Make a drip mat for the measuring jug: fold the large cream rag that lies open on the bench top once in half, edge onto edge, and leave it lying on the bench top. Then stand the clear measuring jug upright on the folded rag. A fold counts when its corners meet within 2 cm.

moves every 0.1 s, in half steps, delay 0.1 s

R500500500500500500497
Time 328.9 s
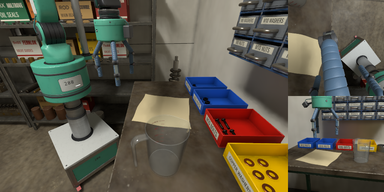C529 R473550374500600500427500432128e397404447

R506504512500498500500
R518512530500496500478
R532524556500494500500
R542534576498490500471
R550542594498486498500
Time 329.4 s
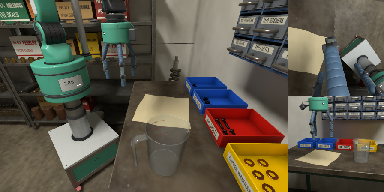C529 R479554384500600499430499429094e400404450

R556546602500482498468
R558546604500480498500
R558548604500480498472
R556554604500480498500
R554562598500480498500
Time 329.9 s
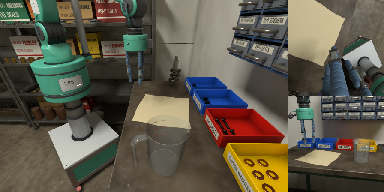C529 R492565408500600498441498419044e407407456

R550570588500484498500
R542574576500488498500
R532574558502492498500
R524566544
R516554530
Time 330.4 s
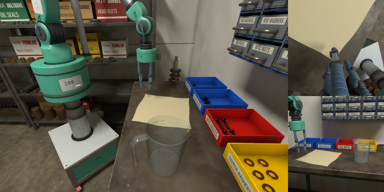C529 R503585428500600497451498413044e423417461

R512542518
R506526510
R502510504
hold
hold
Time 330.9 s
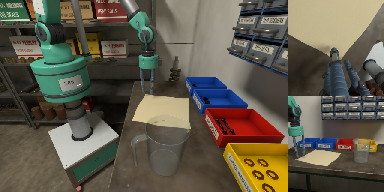C529 R505591431501600498451499413044e426420461

hold
R498502500
R498506498
R498510498
R498512498
R496512500
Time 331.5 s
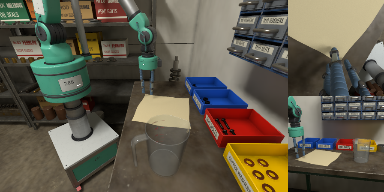C529 R505593430501600498451499413044e427420461

R496510500
R496510498
R498512498
R498512498
R498510500
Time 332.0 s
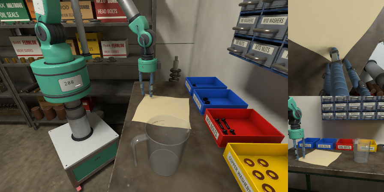C529 R504596430501600498451499413044e428422460

R500510500
R500510500
R500512500
R500510500
R500498500
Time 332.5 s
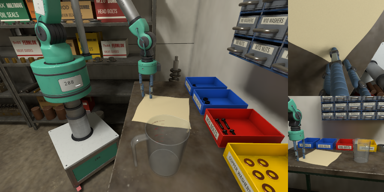C529 R504598430501600498451499413044e429424460

hold
hold
hold
R500500500
hold
hold
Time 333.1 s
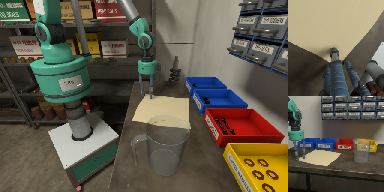C529 R504598430501600498451499413044e429423460

R500502500
R500504498500502500490
R504506492500502500490
R508508486500500500490
R512508482
R510506482
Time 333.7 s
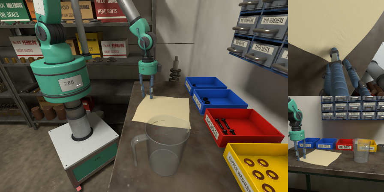C529 R505598428501600498451499413043e430425458

R506506488498500500490
R502506496500500500490
R500506498500500498490
R500506498500500498490
R498506502500500500490
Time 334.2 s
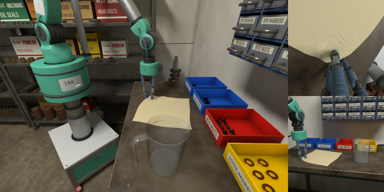C529 R506599426502600498451499413024e430425458

R498506502500500502490
R498506502500500500490
R498504502500500500493
R498504502502500500493
R500504500502500500495
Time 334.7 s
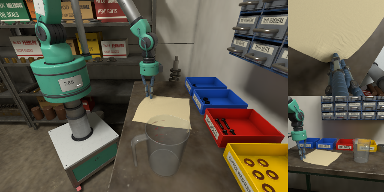C529 R506599426502600497451498413010e431425458

R498504500500500500495
R498504502500500502495
hold
hold
R500500500500502500500
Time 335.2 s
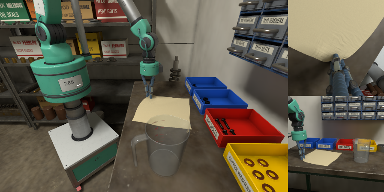C529 R506599426501600498451498413008e431425458

R506484494502510500500
R514462486506520502500
R520444476506530502500
R522442468502534502500
R520450462500538500500
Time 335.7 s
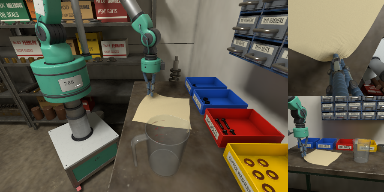C529 R509591423500600500437501422008e429422456

R520458458500538500500
R518468456500538500500
R518476454500538498500
R516482448504538494500
R514486444506536490500
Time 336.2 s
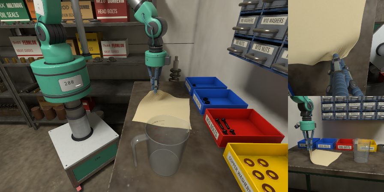C529 R513582413501600501417501445008e428421453

R508492444508536490500
R504492448508536490500
R498492452510536490500
R494494456510534488500
R494494458510534488500
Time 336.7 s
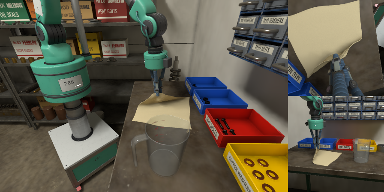C529 R515580398511599507403513478008e424422443

R492496458512534490500
R492496462514534490500
R490498464516534490500
R486504468516534490500
R482508472516534492500
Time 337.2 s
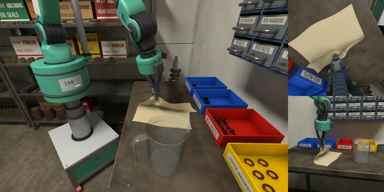C529 R513579389522597513403521507008e421423437

R476514476516534492500
R472516478518532492500
R466522480518532492500
R462526482520532494500
R456530484522532492500
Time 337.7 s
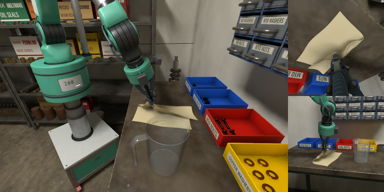C529 R506583382535592520412524542008e414425429

R454534486522528492500
R450540490520526492500
R454538492518522492500
R460534496514514494500
R470524500508508496500
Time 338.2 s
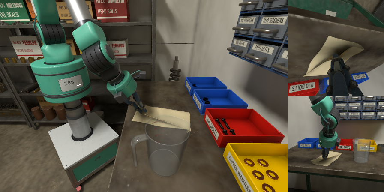C529 R494593379547584527426520565008e408431420

R484514502
hold
hold
R502500500502500500500
hold
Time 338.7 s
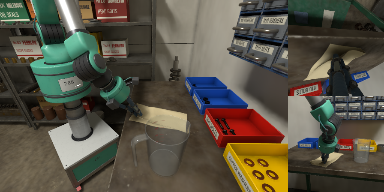C529 R491595379548583528428520566008e407432419

hold
hold
R498498500500500500516
hold
hold
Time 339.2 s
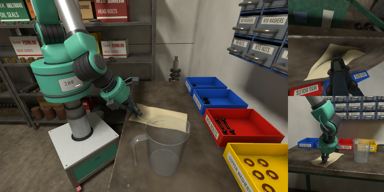C529 R491595379548583528428519567010e407432419

hold
hold
hold
R500502502498500502500
R498502506492500512500
R494500510486500524500
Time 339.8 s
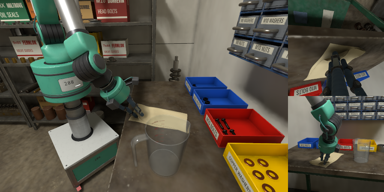C529 R491595379548583528428519567024e407432419

R492498510482500532500
R490500508482500532500
R488500506480500532500
R484500504480500534500
R480500498480500534500
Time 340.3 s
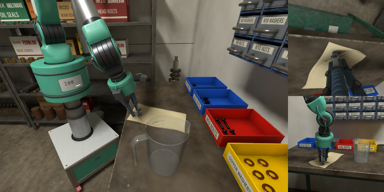C529 R488595382523596513424510564024e415424428

R476502492482500532500
R472502488484500526500
R470502486488500520500
R470502484494500512500
R470504484
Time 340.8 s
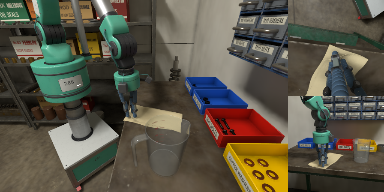C529 R482596380503600501423501564024e419423431

R474508486
R478512490
R488510494
hold
hold
